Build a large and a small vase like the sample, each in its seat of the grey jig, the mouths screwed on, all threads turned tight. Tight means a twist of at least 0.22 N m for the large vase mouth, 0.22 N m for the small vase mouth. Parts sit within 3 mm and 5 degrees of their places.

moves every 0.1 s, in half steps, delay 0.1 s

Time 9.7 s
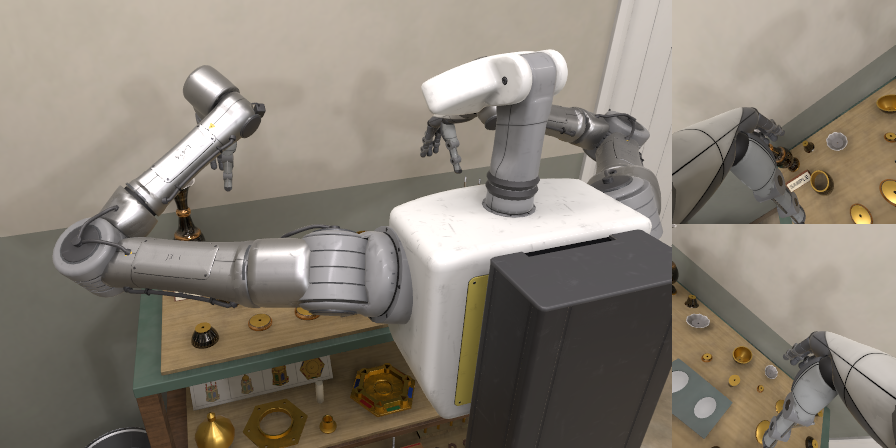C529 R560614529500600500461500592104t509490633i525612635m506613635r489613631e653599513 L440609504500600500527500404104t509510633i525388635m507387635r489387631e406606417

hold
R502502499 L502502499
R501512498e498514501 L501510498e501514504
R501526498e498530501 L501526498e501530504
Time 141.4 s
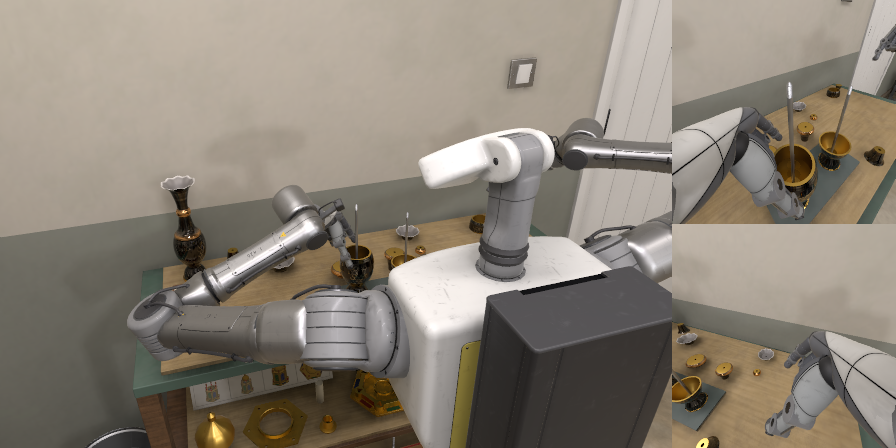C529 R604644543452587485470500595054t511503635i516598636m507547580r489544571e697599461 L506662511550587497493500400066t510505634i516393635m507453580r489457571e416653433

R518546582502488499500t500499500i500501500m501500500r500501500 L433430489500490500500
R521544583502488499500t499495499i500506499e472552566 L417446477499484498500
R521542583502488499500t499492499i500509499e467554567 L405468464499482498500
R521538585501490498500r500500501 L399484457500482500500
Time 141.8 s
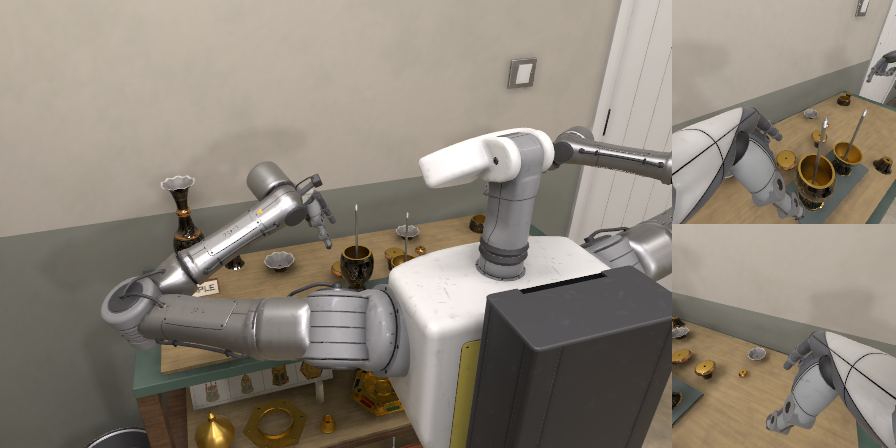C529 R608655560453586480461500592052t511504634i516598636m507547579r489544571e693610474 L492648510550587500500500400066t510505634i516393635m507453580r489457571e409642425

R524538587501490498500 L399490457500482500500
R525536591502490499500 L400490459498482501500
R526536593502490499500 L400488459498482501500
R525536591501488498500 L404486462500484500500e495456406
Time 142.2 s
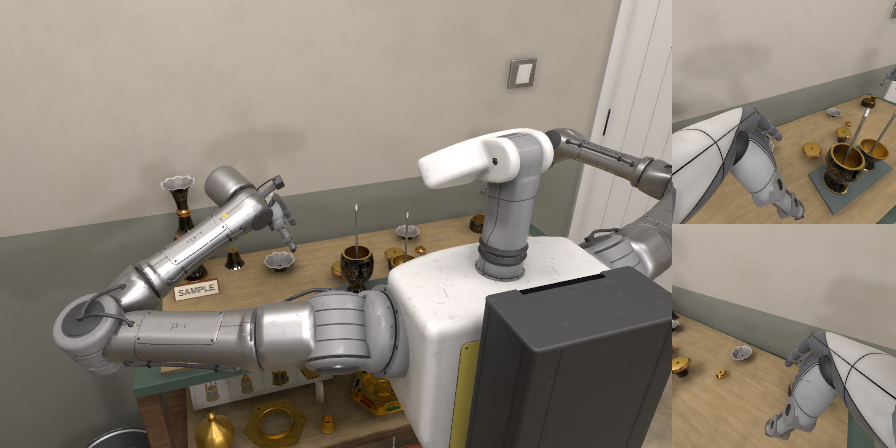C529 R613663580455586476453500588057t510501634i516601635m507547580r489544571e684623489 L470645501550586507514500401066t510505634i516393635m507453580r489457571e403633401

R524538587501488498500 L416484467500486500500e500462425
R517546578501490498500 L432484473498488501500
R509554564501492498500 L451488480498490501500
R499554540501492498500 L470492488
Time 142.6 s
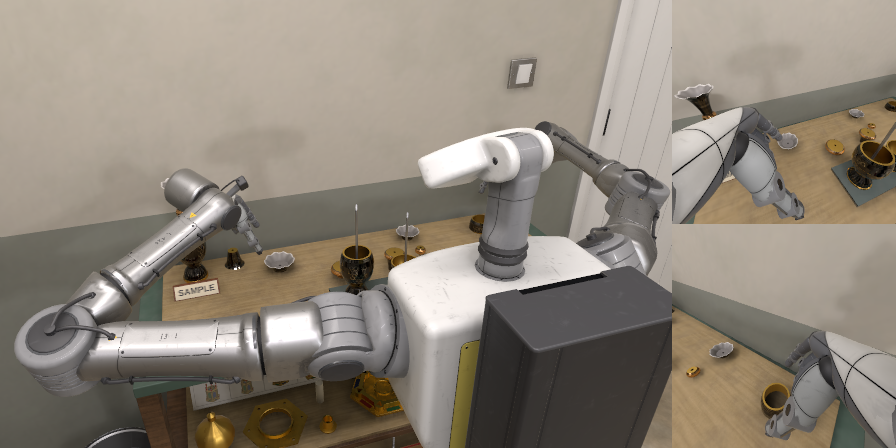C529 R618672598457586472445500584057t510501634i516601635m507547580r489544572e664631505 L452642495549586513525500403066t510505634i516393635m507453580r489457571e403624383

R489546511503494497500 L488496493
R491532496
hold
R501500496500500500500
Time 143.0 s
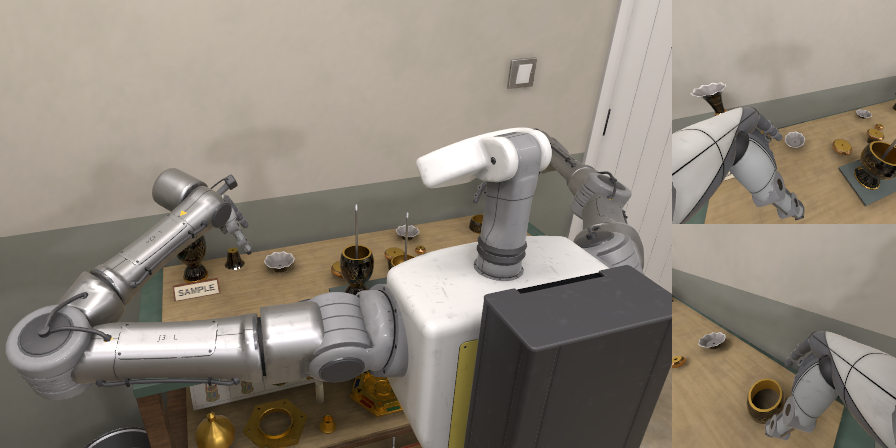C529 R617683603459587471441500581057t510501634i516601635m507547580r489544572e652635512 L448641494548586513527500404066t510505634i516393635m507453580r489457571e403621380

hold
hold
hold
R491514490
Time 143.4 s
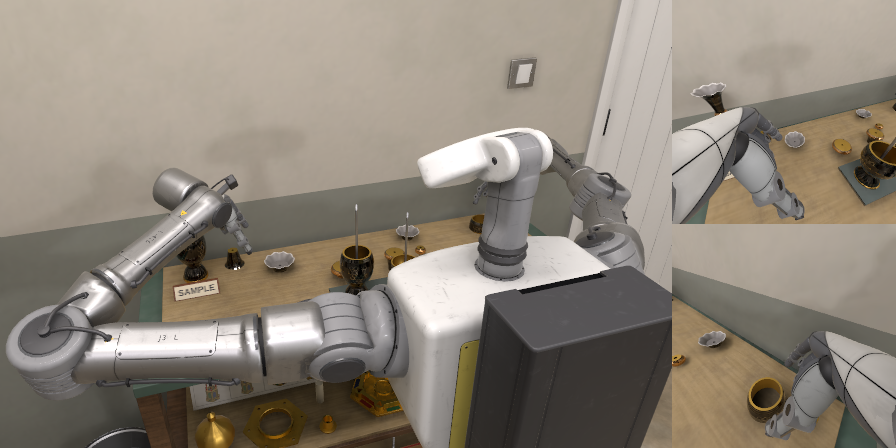C529 R617683603459587470441500581057t510501634i516601635m507547580r489544572e651635512 L448641494548587513527500404066t510505634i516393635m507453580r489457571e403621380

R483532484
R481542483
R481540483
R484532486e505516495
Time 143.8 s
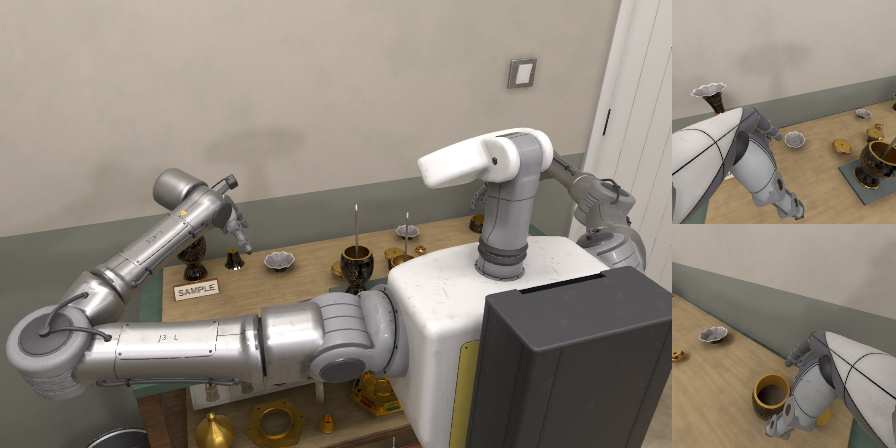C529 R614689601460587470441500581057t510501634i516601635m507547580r489544572e654639510 L448641493548587513527500404066t510505634i516393635m507453580r489457571e403621380

R490522488t500502500i500497500e501508498
R496510493t501505500i500494500
Rt501505500i500494500
R499500498t501505500i500494500
